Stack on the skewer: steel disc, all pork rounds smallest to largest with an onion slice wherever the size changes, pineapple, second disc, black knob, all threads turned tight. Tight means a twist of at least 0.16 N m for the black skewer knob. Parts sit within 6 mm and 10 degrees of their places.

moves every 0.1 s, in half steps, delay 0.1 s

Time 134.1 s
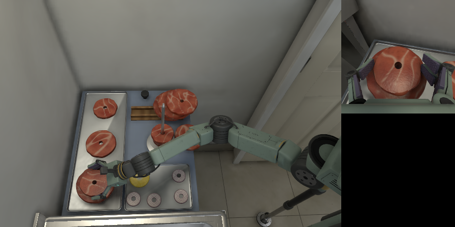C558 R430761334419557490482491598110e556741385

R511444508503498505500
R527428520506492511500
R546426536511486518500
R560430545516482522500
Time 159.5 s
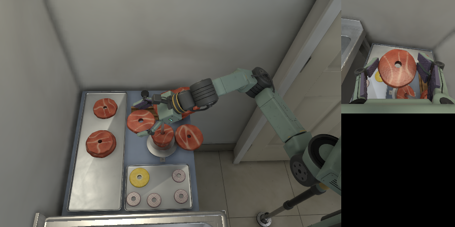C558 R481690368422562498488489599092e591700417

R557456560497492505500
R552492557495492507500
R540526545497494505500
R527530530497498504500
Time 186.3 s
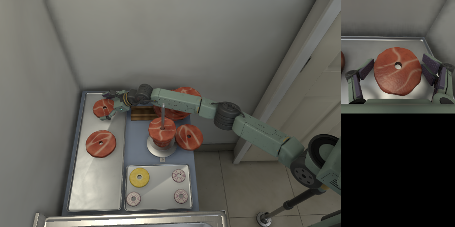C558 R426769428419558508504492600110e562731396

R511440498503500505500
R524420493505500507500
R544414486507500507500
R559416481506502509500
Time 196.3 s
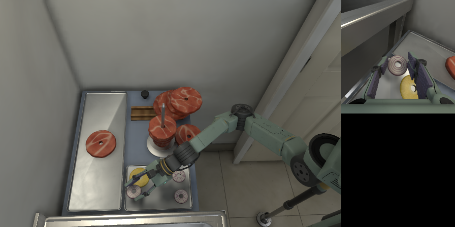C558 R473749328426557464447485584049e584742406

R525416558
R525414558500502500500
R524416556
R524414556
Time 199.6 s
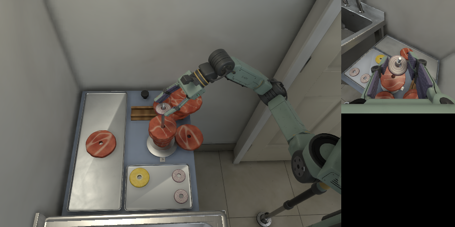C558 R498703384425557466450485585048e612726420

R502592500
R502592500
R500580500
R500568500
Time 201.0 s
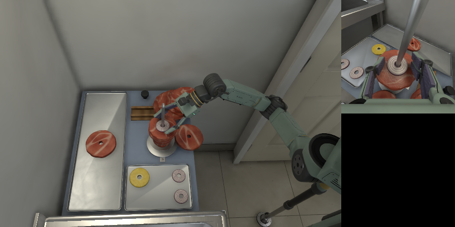C558 R498730384425557466450485585066e619744415

R528490512
R550480524
R567476532500500502500
R570488526499500514500
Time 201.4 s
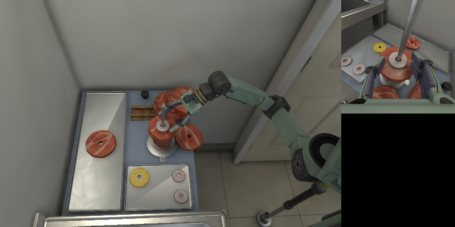C558 R506727388425557466450485585066e627744415

R556504515496500528500e562588447
R540516506495500534500
R526520501495500536540
R516520499493500537540
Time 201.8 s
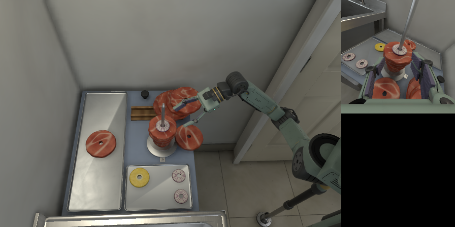C558 R517727391416543465453478586066e637759405

R510516500493500535540
R508512502493500535540
R503508505493498535540
R498504510493496535534
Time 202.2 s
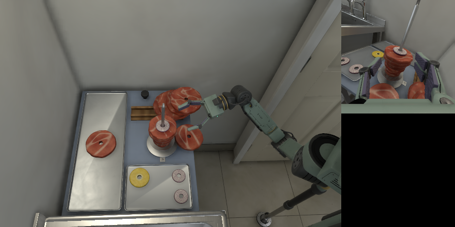C558 R520731391407512464462469587091e638783379

R495496513491496535500
R490486520489494535500
R480474527489492533500
R473460535487490532500
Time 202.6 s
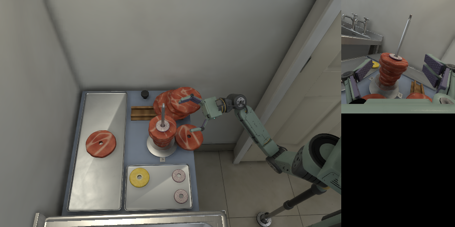C558 R519730394409488461467466588120e633788371

R465448542485488532500
R454436546484488527500
R444428546485490522500
R435424540485492515500
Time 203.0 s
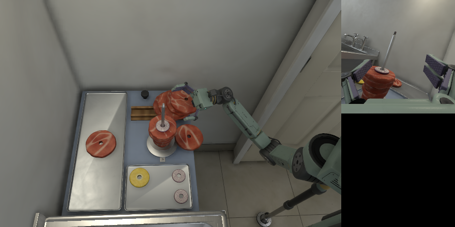C558 R509717404419461455466468588120e621781386

R428426533484494509500
R421434519485498501500
R413442505487500493500
R406452491487504485500
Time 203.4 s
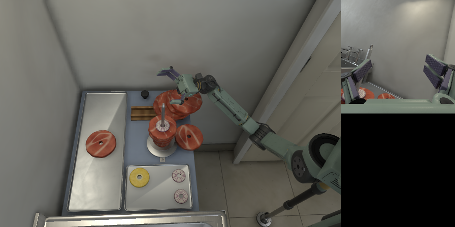C558 R493701410423453456463476590120e608769397

R405466477490510478500
R403482464493512472500e483436545
R407498455496512469500
R416518451501512465500
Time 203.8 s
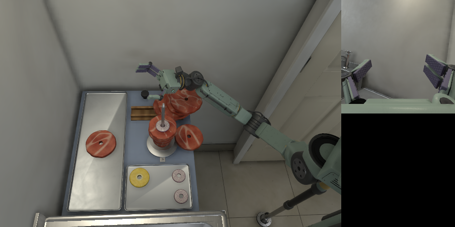C558 R474695406415462462465487593120e603759404

R427534449506510462500
R440550453509506463500
R451564458513504464500
R462572466515502464500
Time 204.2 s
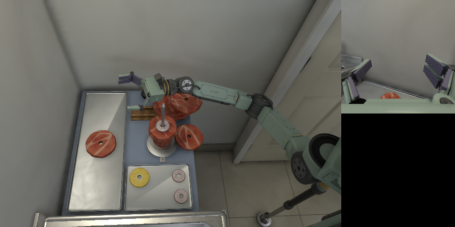C558 R456703394406490467468492594120e600731417

R471576472517498465500
R478576479519494465500
R481576484519494465500
R485572491517494465500
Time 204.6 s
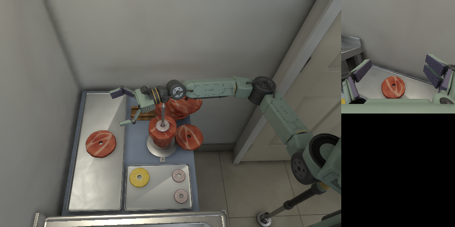C558 R450720389408518466463489592120e595713418

R487568495517492467500
R486568499517490467500
R487570502517490467500
R489568504515490466500
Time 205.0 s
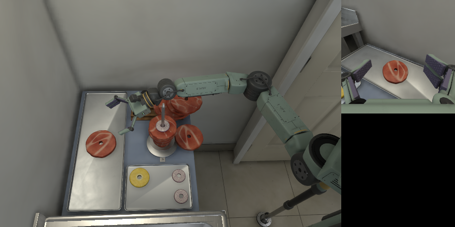C558 R446735388418545464454488588120e585707415

R487568504515490466500
R483574503515490466500
R483576503515490468500
R482568500513492476500
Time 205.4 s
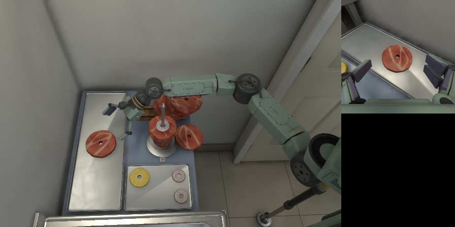C558 R443751389435567464445492583120e571706407

R480558496510494482500
R485540495506498489500
R489524494503500495500
R494512499
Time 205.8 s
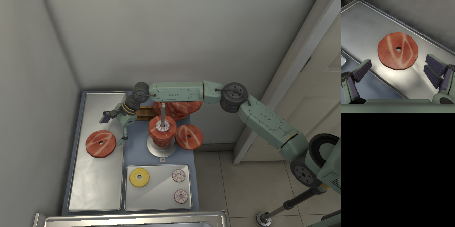C558 R440762388445576465440494580120e563708401

hold
hold
R500498500
hold
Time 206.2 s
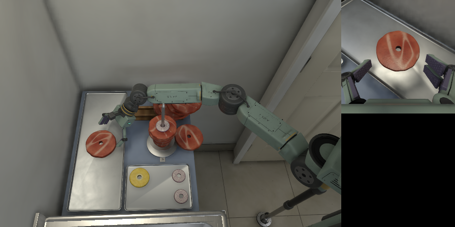C558 R439763388446577466440494580120e562709399

hold
R496510497
R491520494
R485530491
R484534489
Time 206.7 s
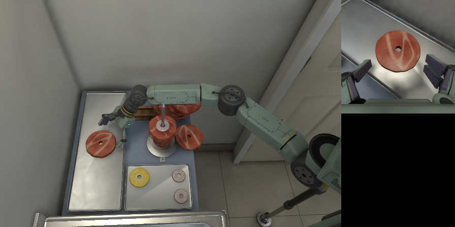C558 R438766387446577466440494580120e560711397

R482526486
R484512489
R491502492
R496500497
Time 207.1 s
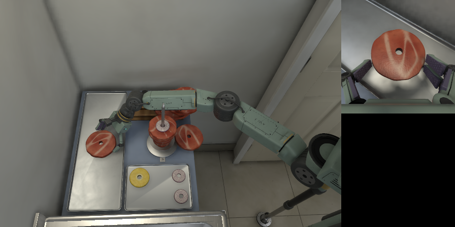C558 R434771384446577465440494580120e557713394

hold
hold
R500500500500500500490
R500500500500500500490
R500500500500500500490
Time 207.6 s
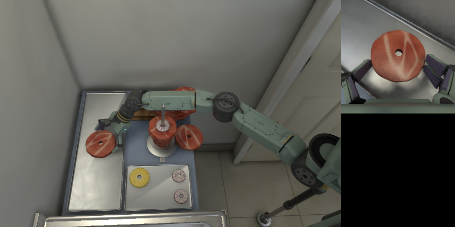C558 R434771384446577466440494580120e556713394

hold
hold
hold
hold
